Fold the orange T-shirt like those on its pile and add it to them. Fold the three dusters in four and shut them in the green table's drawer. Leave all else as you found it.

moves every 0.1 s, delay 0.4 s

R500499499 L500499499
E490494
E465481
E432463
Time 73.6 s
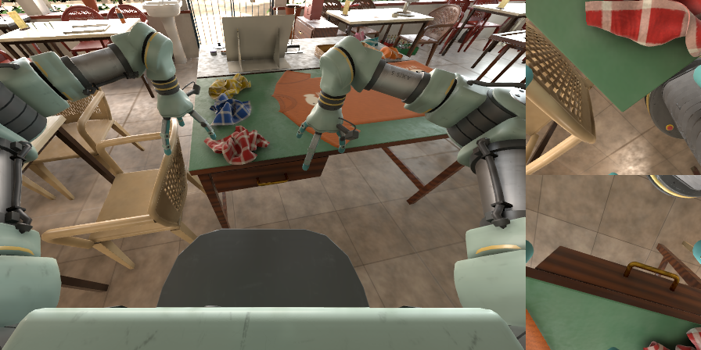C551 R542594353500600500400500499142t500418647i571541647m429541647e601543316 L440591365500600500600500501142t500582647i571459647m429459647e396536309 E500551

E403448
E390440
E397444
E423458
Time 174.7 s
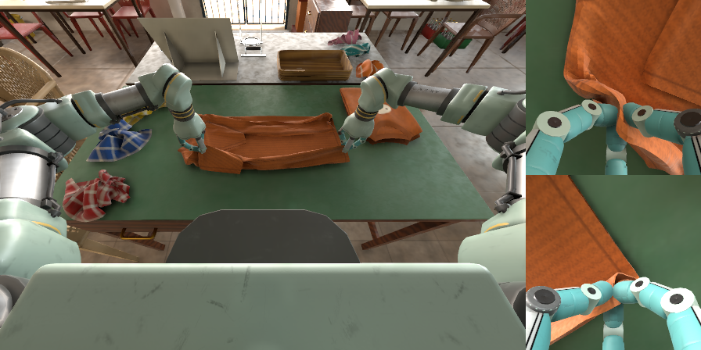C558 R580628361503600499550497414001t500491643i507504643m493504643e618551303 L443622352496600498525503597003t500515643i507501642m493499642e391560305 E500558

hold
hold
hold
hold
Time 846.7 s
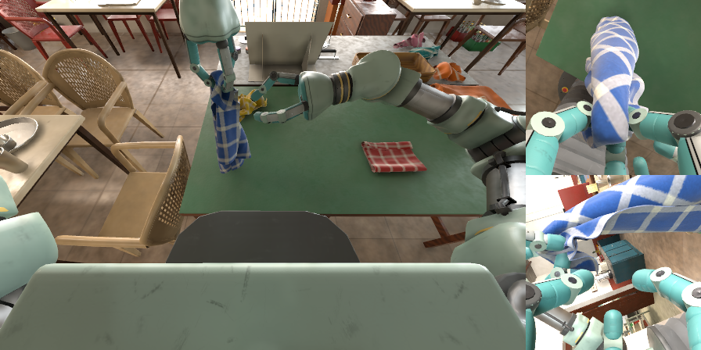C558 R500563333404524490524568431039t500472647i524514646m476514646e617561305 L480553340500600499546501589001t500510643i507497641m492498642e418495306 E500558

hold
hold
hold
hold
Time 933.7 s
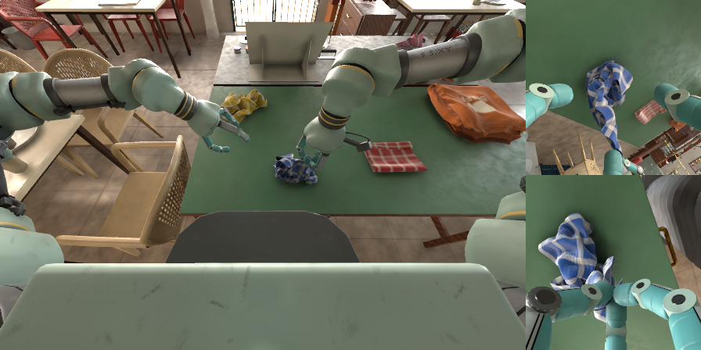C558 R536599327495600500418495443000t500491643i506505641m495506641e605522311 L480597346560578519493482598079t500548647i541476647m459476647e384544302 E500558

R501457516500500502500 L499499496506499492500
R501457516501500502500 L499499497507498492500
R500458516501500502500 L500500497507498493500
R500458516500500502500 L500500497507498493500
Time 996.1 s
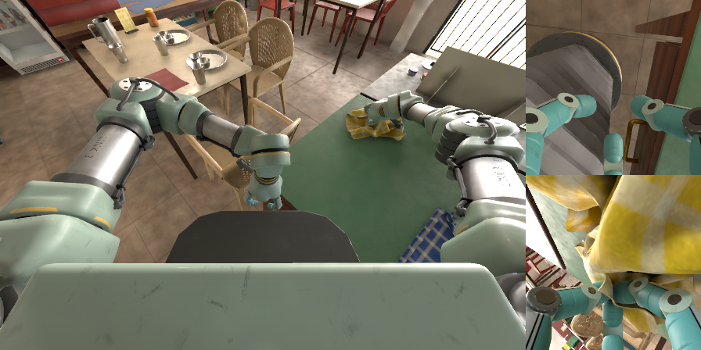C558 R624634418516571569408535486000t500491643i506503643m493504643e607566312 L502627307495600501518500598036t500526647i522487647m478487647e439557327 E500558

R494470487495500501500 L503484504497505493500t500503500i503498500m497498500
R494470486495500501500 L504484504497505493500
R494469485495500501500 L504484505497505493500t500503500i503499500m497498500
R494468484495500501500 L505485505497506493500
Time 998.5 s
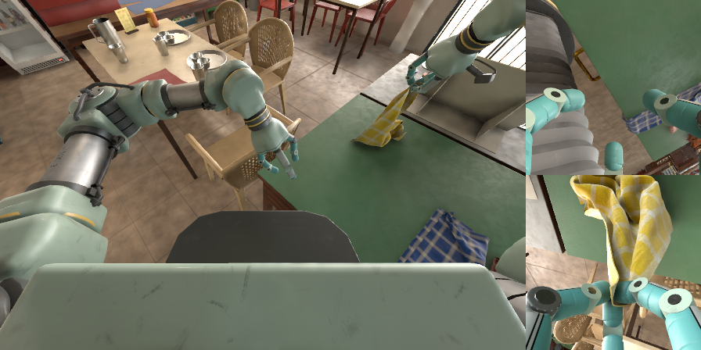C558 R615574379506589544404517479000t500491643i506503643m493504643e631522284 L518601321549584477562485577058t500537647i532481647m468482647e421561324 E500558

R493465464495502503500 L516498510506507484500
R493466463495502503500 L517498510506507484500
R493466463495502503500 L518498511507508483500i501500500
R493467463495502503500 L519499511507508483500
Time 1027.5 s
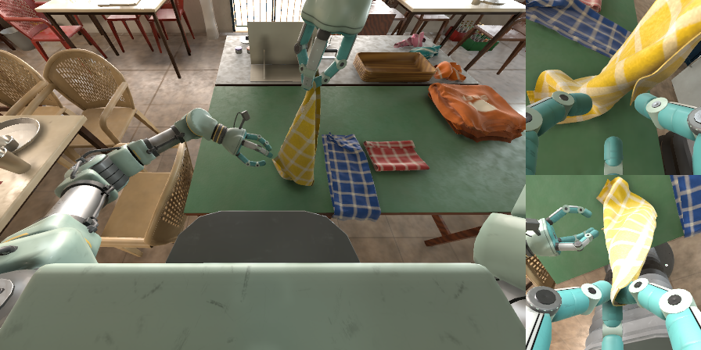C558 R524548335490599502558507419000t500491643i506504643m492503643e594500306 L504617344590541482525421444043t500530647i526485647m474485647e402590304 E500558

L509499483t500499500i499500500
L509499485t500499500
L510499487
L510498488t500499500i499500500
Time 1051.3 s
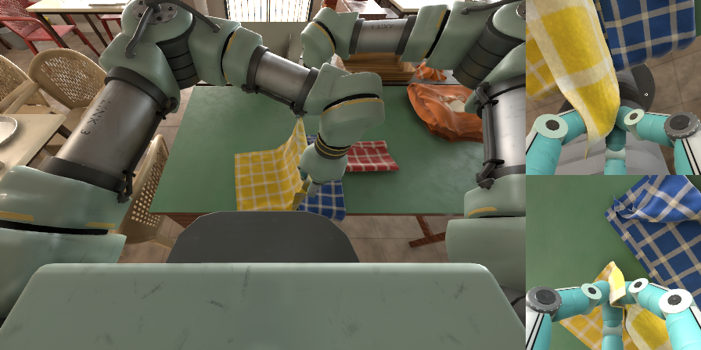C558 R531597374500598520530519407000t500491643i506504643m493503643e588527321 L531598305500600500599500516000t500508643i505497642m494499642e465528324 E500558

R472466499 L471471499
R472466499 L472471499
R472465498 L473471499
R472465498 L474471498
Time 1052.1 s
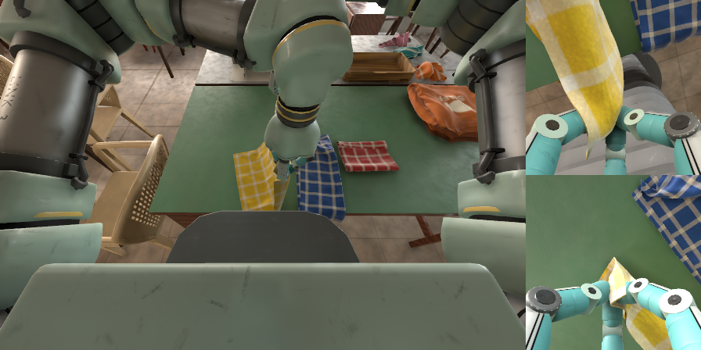C558 R514575374500598521526520406000t500491643i506504643m493503643e572515322 L513580305500600500598500518000t500508643i505497642m494499642e445515322 E500558

R473466498 L474471498
R472467498 L474471499
R472467498501502500500 L473471499
R472468498502504501500 L473470499
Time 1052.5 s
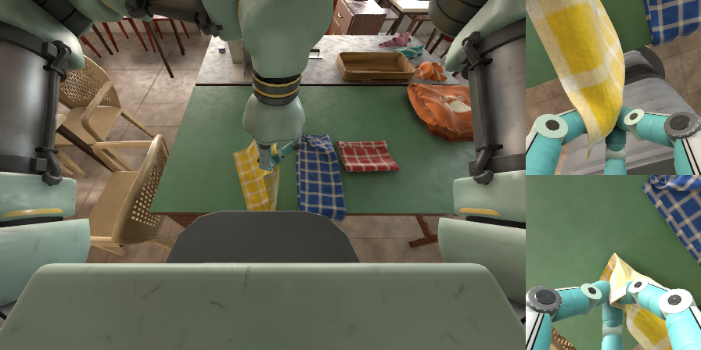C558 R504563374500598521526520406000t500491643i506504643m493503643e560507320 L504570305500600500598500518000t500508643i505497642m494499642e434508318 E500558

R471468499502505501500 L473470498
R472469498502505501500 L473470498
R475473498502505501500 L477474498
R481479498502504501500 L481479499
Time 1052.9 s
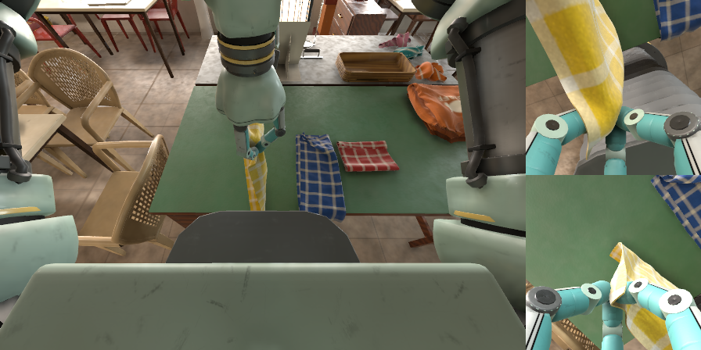C558 R496554374500598521526520406000t500491643i506504643m493503643e552504318 L496561305500600500598500518000t500508643i505497642m494499642e427505315 E500558

R489487498 L489487499
hold
hold
hold
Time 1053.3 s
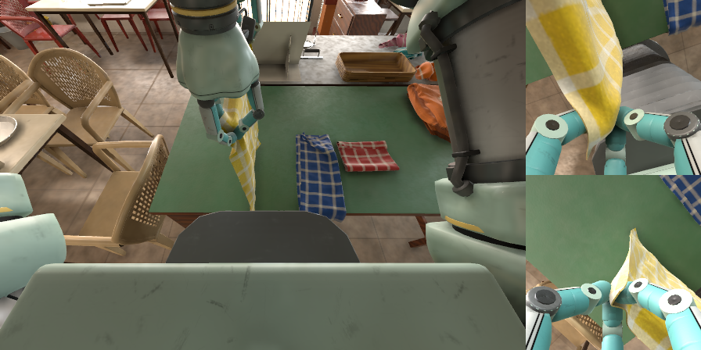C558 R487544374500597523521522405000t500491643i506504643m493503643e539500314 L487552305500600500598500518000t500508643i505497642m494499642e418500309 E500558

hold
hold
hold
hold
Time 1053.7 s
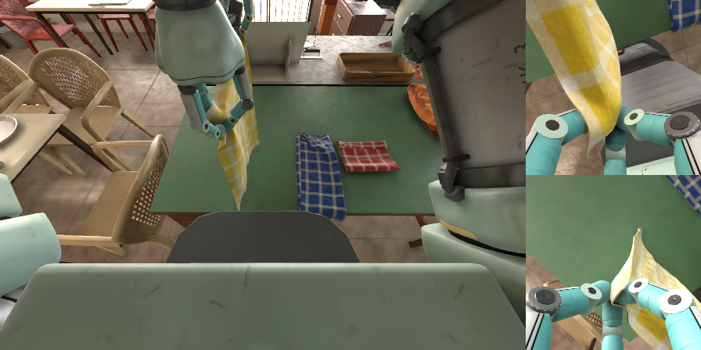C558 R484541374500597524518523405000t500491643i506504643m493503643e535500313 L485549305500600500598500518000t500508643i505497642m494499642e416499307 E500558

R503499498 L503499498
hold
R504499498
hold
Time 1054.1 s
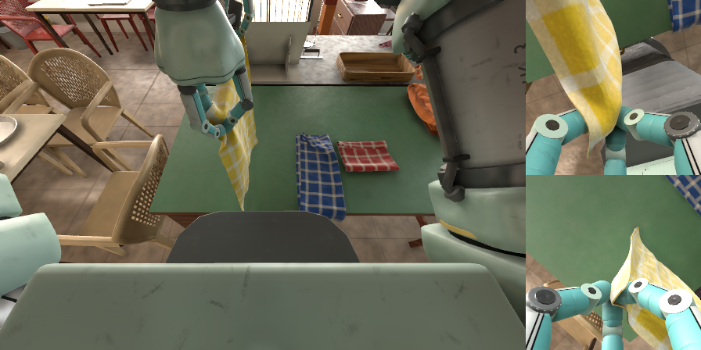C558 R484541374500597524518524405000t500491643i506504643m493503643e535500313 L484549305500600500598500518000t500508643i505497642m494499642e415499307 E500558

hold
hold
R501499498
hold
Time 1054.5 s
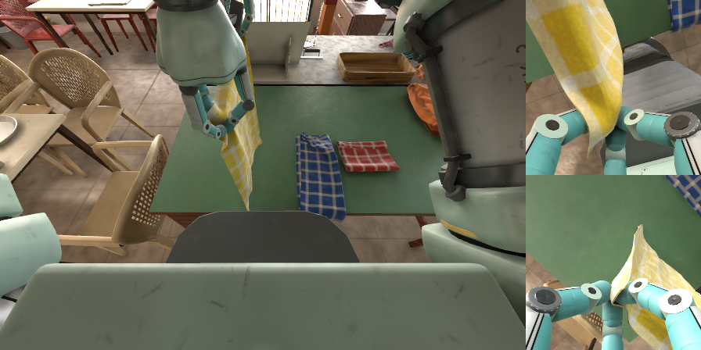C558 R484541374500597524518523405000t500491643i506504643m493503643e535500313 L485549305500600500598500518000t500508643i505497642m494499642e416499307 E500558

hold
B500503500
B500513500
B500526500
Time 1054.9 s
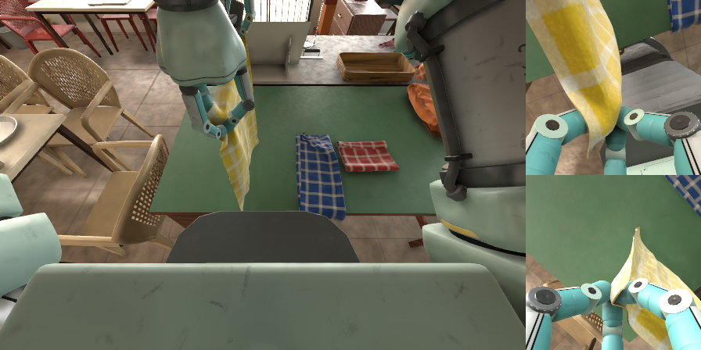C558 R485541374500597524518524405000t500491643i506504643m493503643e536500313 L485549305500600500598500518000t500508643i505497642m494499642e416499307 E500558

B500539500
B500548500
B501554500
B501556500
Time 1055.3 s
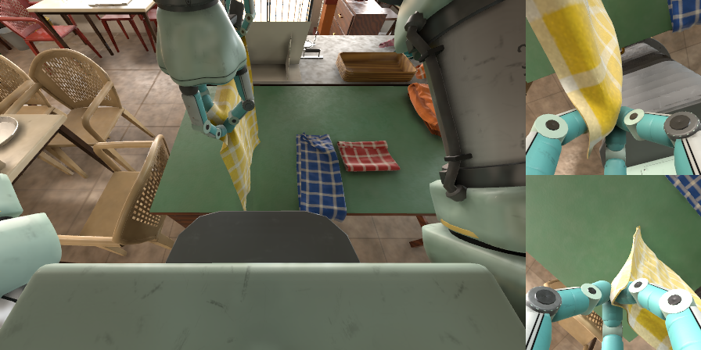C558 R484541374500597524518524405000t500491643i506504643m493503643e534500313 L485549305500600500598500518000t500508643i505497642m494499642e414499307 E500558

B500553500
B500545500
B500535500
B500522500
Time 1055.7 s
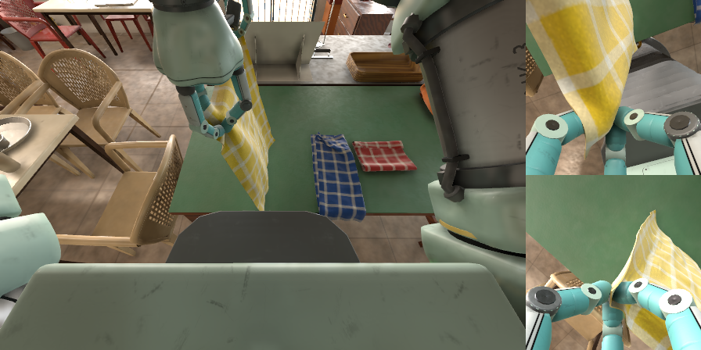C558 R484541373500597524518523405000t500491643i506504643m493503643e535500313 L484549305500600500598500518000t500508643i505497642m494499642e415499307 E500558

hold
hold
hold
hold
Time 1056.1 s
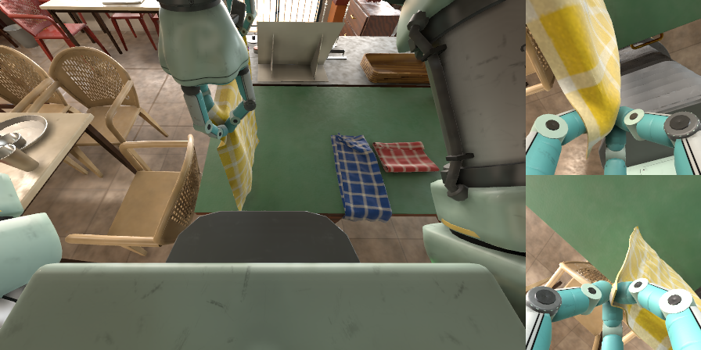C558 R485541374501597524518524405000t500491643i506504643m493503643e538499313 L486549305501600500598499518000t500508643i505497642m494499642e419498307 E500558

hold
hold
hold
hold
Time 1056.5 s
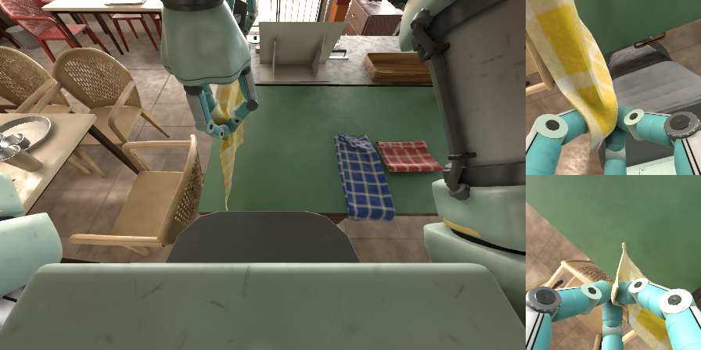C558 R485541374500597524518524405000t500491643i506504643m493503643e535500313 L485549305500600500598500518000t500508643i505497642m494499642e416498307 E500558

hold
R503499498
hold
hold
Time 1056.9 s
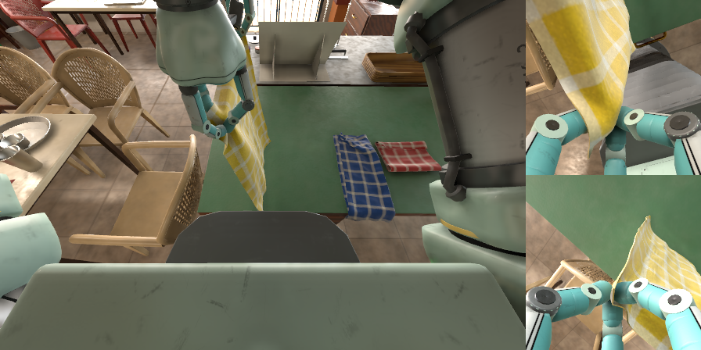C558 R484541374500597524518523405000t500491643i506504643m493503643e536500313 L485549305500600500598500518000t500508643i505497642m494499642e416499307 E500558

R500499498
hold
hold
hold
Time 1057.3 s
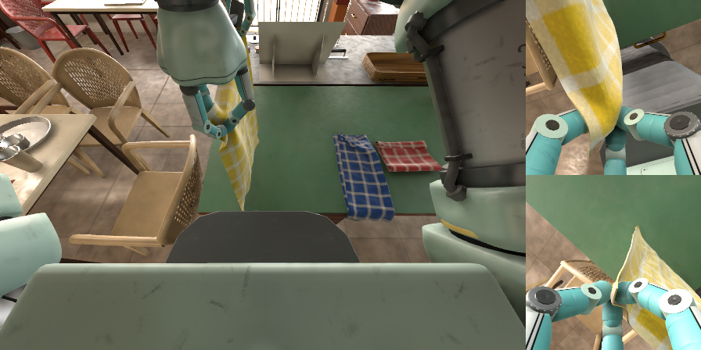C558 R484541374500597524518524405000t500491643i506504643m493503643e535500313 L485549305500600500598500518000t500508643i505497642m494499642e416499307 E500558

hold
hold
hold
hold
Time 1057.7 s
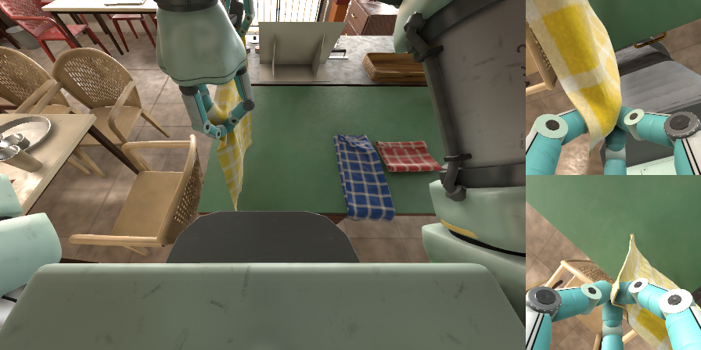C558 R484541373500597524518523405000t500491643i506504643m493503643e536500313 L485549305500600500598500518000t500508643i505497642m494499642e416499307 E500558

hold
hold
hold
hold
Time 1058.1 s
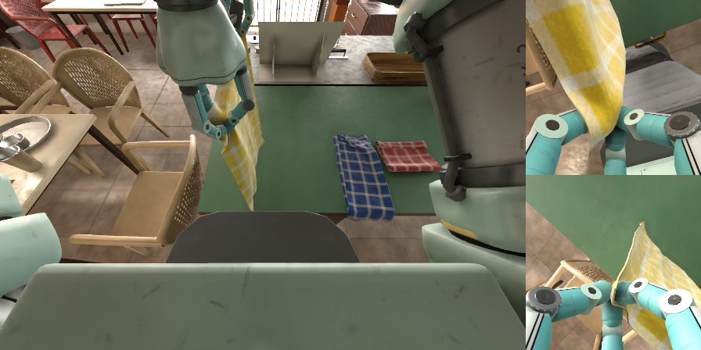C558 R484541374500597524518523405000t500491643i506504643m493503643e535500313 L485549305500600500598500518000t500508643i505497642m494499642e416499307 E500558

hold
hold
hold
hold
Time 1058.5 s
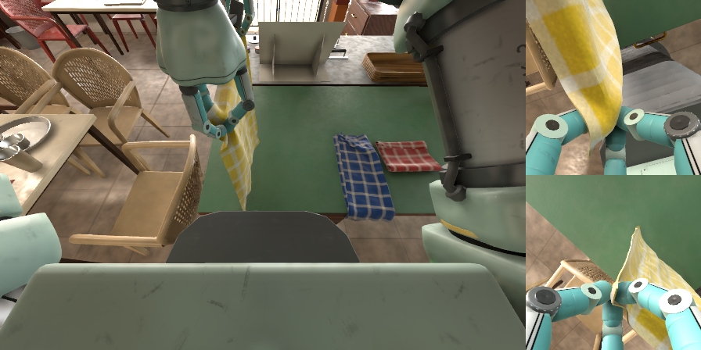C558 R484541374500597524518524405000t500491643i506504643m493503643e535500313 L485549305500600500598500518000t500508643i505497642m494499642e416499307 E500558

hold
hold
hold
hold
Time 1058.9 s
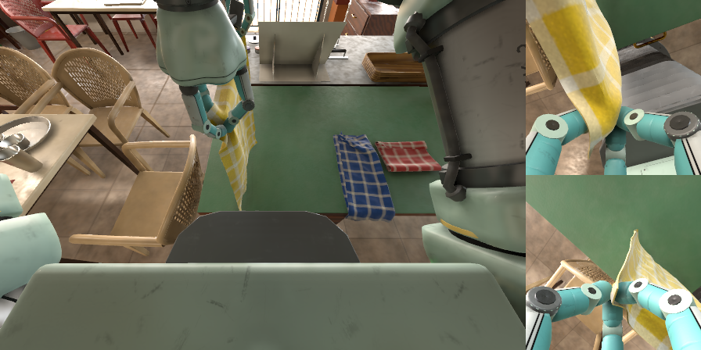C558 R484541374500597524518524405000t500491643i506504643m493503643e535500313 L485549305500600500598500518000t500508643i505497642m494499642e416499307 E500558

hold
hold
hold
hold
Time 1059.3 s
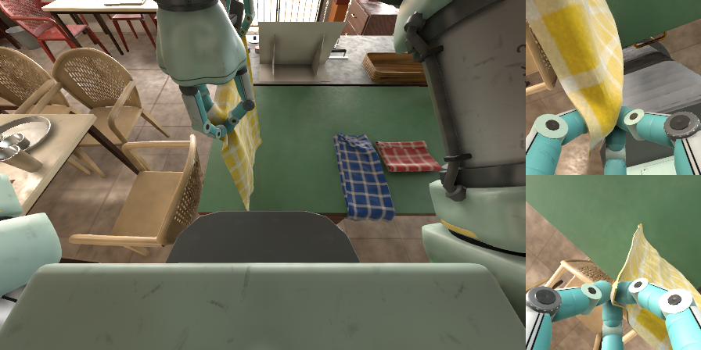C558 R484541374500597524518524405000t500491643i506504643m493503643e535500313 L485549305500600500598500518000t500508643i505497642m494499642e416499307 E500558

hold
hold
hold
hold
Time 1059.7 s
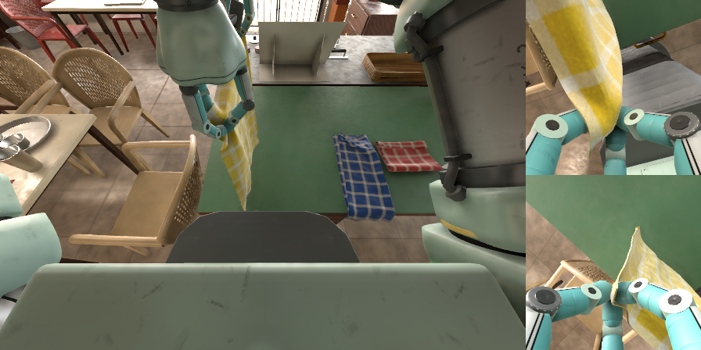C558 R484541374500597524518524405000t500491643i506504643m493503643e535500313 L485549305500600500598500518000t500508643i505497642m494499642e416499307 E500558

hold
hold
hold
hold
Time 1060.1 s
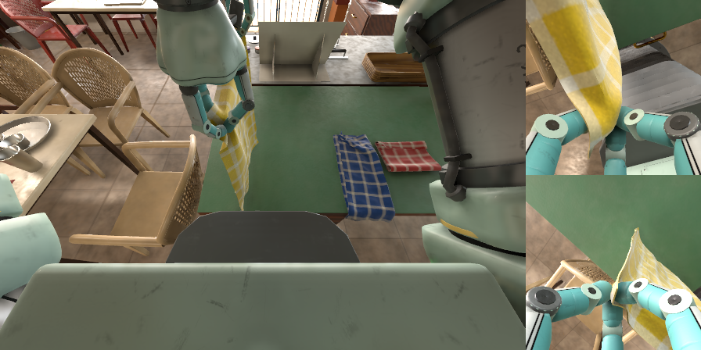C558 R484541374500597524518524405000t500491643i506504643m493503643e535500313 L485549305500600500598500518000t500508643i505497642m494499642e416499307 E500558

hold
hold
hold
hold
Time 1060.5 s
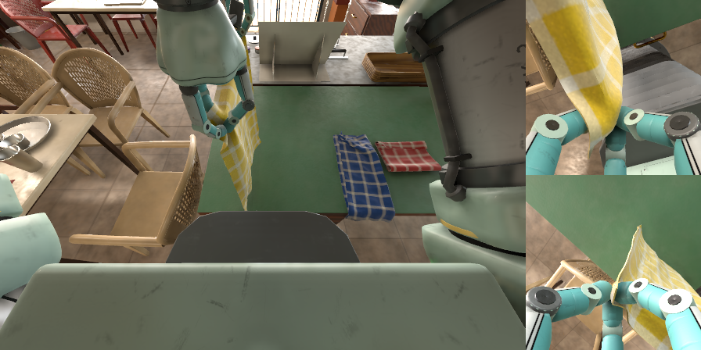C558 R484541374500597524518524405000t500491643i506504643m493503643e535500313 L485549305500600500598500518000t500508643i505497642m494499642e416499307 E500558

hold
hold
hold
hold
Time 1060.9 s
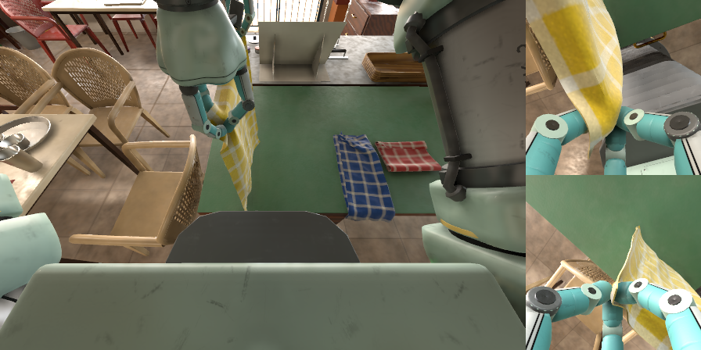C558 R484541374500597524518524405000t500491643i506504643m493503643e535500313 L485549305500600500598500518000t500508643i505497642m494499642e416499307 E500558

hold
R505504498500499500500 L504504499
R509510499499499500500 L508510499
R515518499498498500500 L513519499
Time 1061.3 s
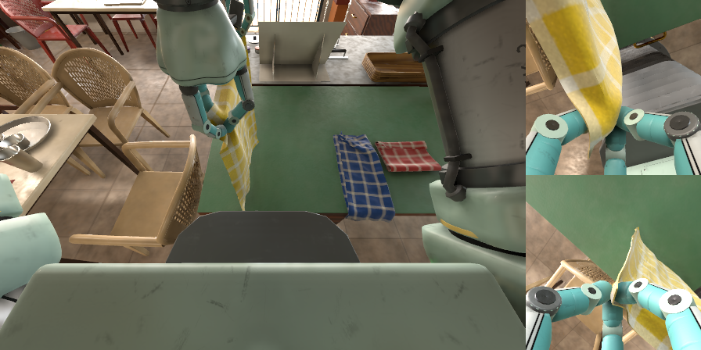C558 R484541374500597524518524405000t500491643i506504643m493503643e535500313 L485549305500600500598500518000t500508643i505497642m494499642e416499307 E500558

R520524500497497500500 L518524499
R524528499 L522528499
R526529499498498500500 L524528499
R527528498499498500500 L525528498
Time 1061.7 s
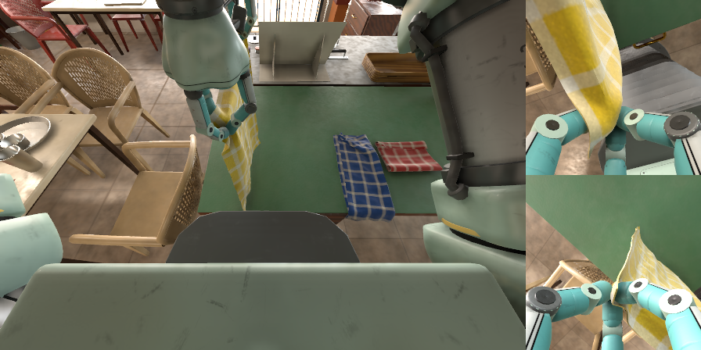C558 R486543374500597523519523405000t500491643i506504643m493503643e537500314 L486551305500600500598500518000t500508643i505497642m494499642e417499308 E500558

R527527498 L525526498
R528526497500498500500 L526526498
R528525498500498500500 L526525498
R529526498 L527525498
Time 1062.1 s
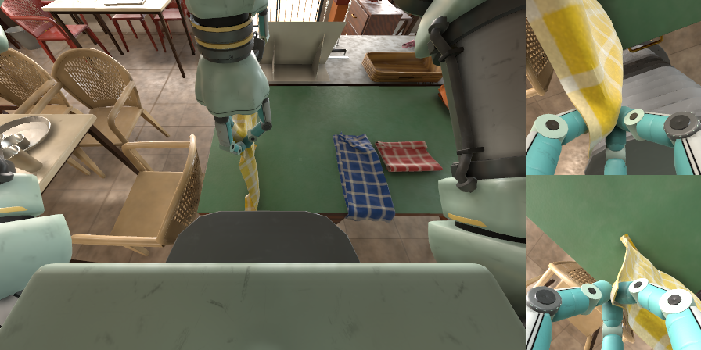C558 R493552374500598521522520405000t500491643i506504643m493503643e546503317 L492560305500600500598500518000t500508643i505497642m494499642e423504313 E500558

R529526498500498499500 L527525499
R529526498 L526526499
R528526498500498499500 L526526499
R528525499 L525526498
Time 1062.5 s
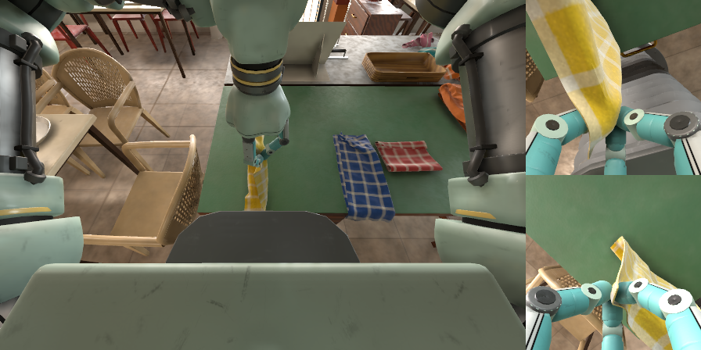C558 R501561374499598521524520405000t500491643i506504643m493503643e558507320 L501569305500600500598500518000t500508643i505497642m494499642e431508318 E500558

R527526498 L525526498
R527527498 L525526498
R526527498 L525527499
R526527498 L525527499
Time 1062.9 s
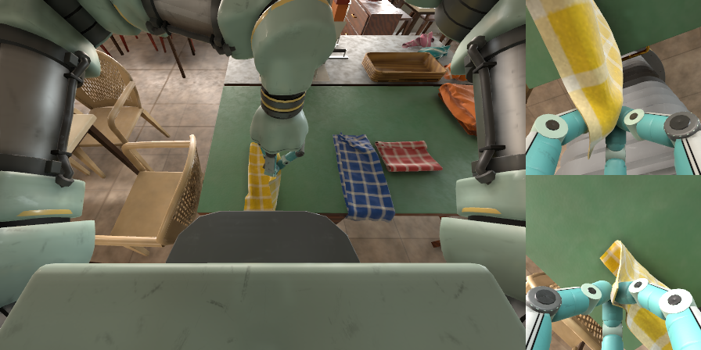C558 R512571374500598521526520406000t500491643i506504643m493503643e570512321 L510579305500600500598500518000t500508643i505497642m494499642e443515322 E500558

R526527499 L524527499
R526527499 L524527498
R525527499 L524527498
R525527498 L523527498
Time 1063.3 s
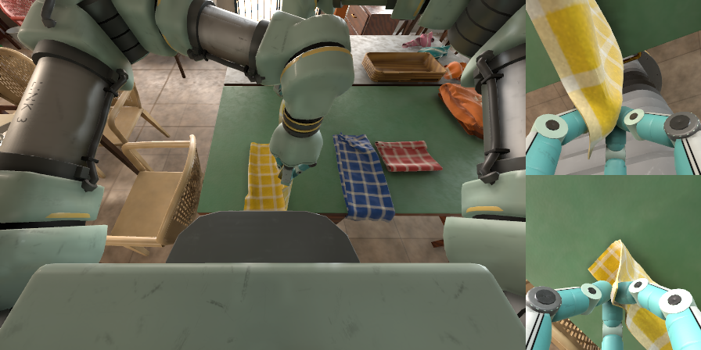C558 R519579374500598521526520406000t500491643i506504643m493503643e576516321 L517587305500600500598500518000t500508643i505497642m494499642e450519324 E500558

R525527498 L523527499
R525527498 L523527499
R525528499 L523527499
R525528499 L523527499
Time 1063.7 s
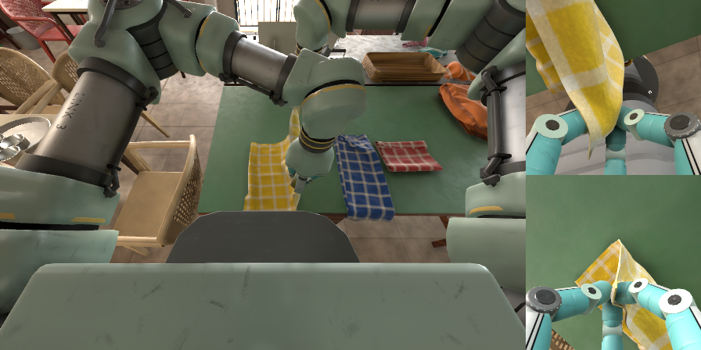C558 R528589374500598520526520406000t500491643i506504643m493503643e584521321 L525596305500600500598500518000t500508643i505497642m494499642e458525325 E500558

R523527498 L523526498
R520523498 L519523498
R516518498 L515518498
R509511498 L509510499
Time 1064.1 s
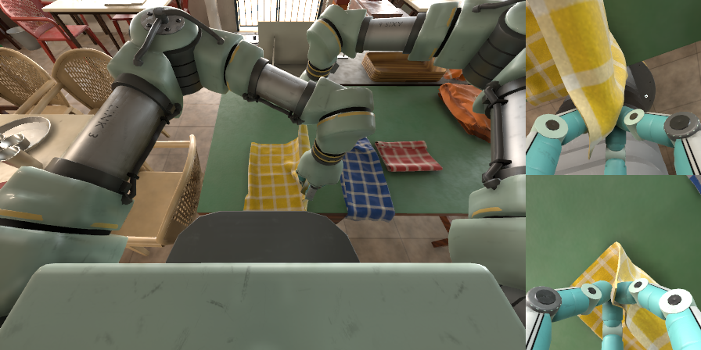C558 R536598374500598521526520406000t500491643i506504643m493503643e591527320 L533606305500600500598500518000t500508643i505497642m494499642e467532325 E500558

R504504499 L504504499
hold
hold
hold
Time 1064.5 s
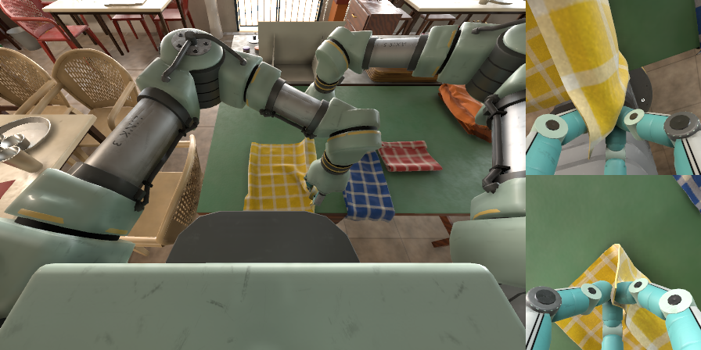C558 R543606374500598520526520406000t500491643i506504643m493503643e596532319 L539613305500600500598500518000t500508643i505497642m494499642e473538324 E500558

hold
hold
R497498499 L497499499
hold
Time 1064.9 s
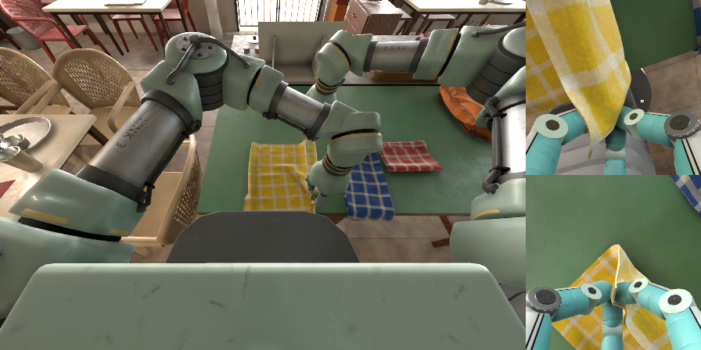C558 R544607374500598520526520406000t500491643i506504643m493503643e597533318 L540614305500600500598500518000t500508643i505497642m494499642e475539324 E500558

hold
R498498500
hold
L499498499
hold
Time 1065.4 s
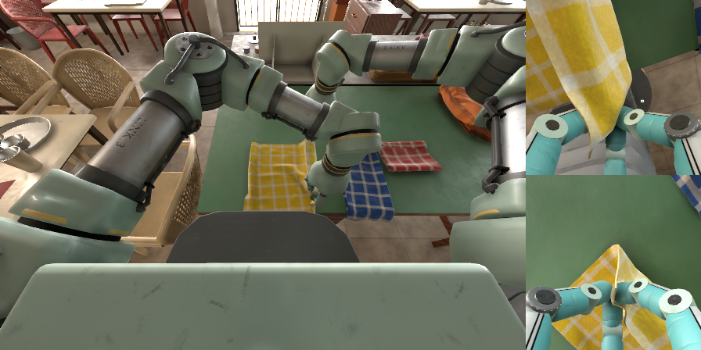C558 R543607374500598520526520406000t500491643i506504643m493503643e597533319 L540614305500600500598500518000t500508643i505497642m494499642e474539324 E500558

B500498500
B500490500
B500477500
B500463499
R506500498 B500454499
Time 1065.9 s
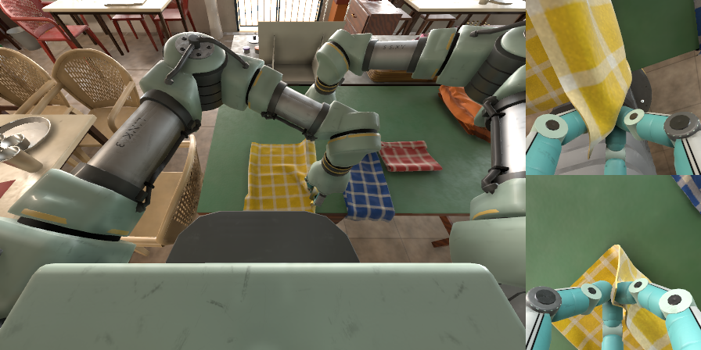C558 R543607374500598520526520406000t500491643i506504643m493503643e596533319 L540614305500600500598500518000t500508643i505497642m494499642e474539324 E500558

B500450499
B501451499
B501458499
B500470499
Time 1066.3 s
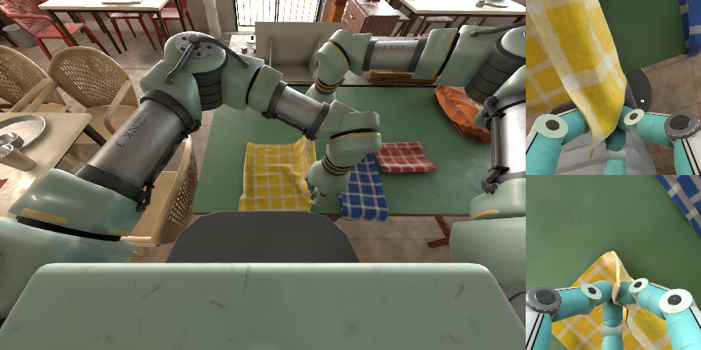C558 R544606374501598520526520406000t500491643i506504643m493503643e600533319 L541614306501600500598499518000t500508643i505497642m494499642e477539324 E500558

B500485499
hold
hold
hold
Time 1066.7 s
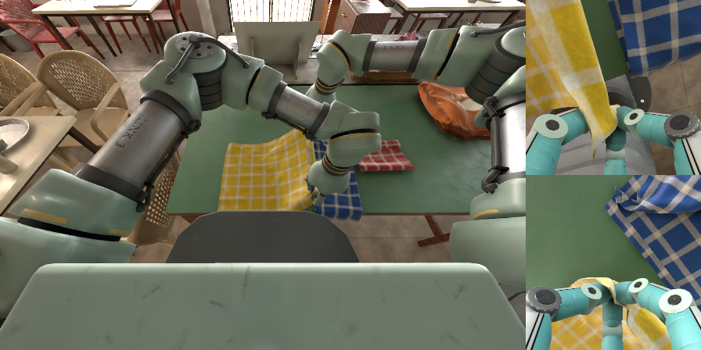C558 R542607374499598520526520406000t500491643i506504643m493503643e594533319 L539614305499600500598501518000t500508643i505497642m494499642e472539324 E500558

hold
hold
hold
hold
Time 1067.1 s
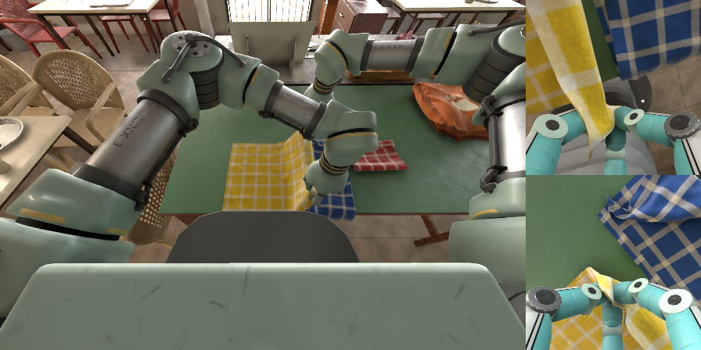C558 R542607374500598521526520406000t500491643i506504643m493503643e596533319 L539614306500600500598500518000t500508643i505497642m494499642e473539324 E500558

hold
hold
hold
hold
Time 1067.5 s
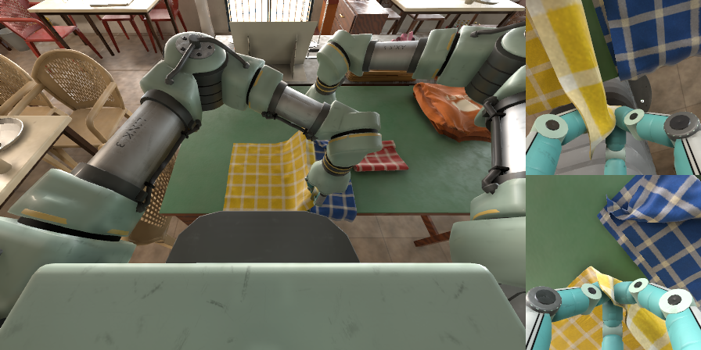C558 R543607374500598520526520406000t500491643i506504643m493503643e596533319 L540614305500600500598500518000t500508643i505497642m494499642e474539324 E500558

hold
B500502500
B500512499
B501528499
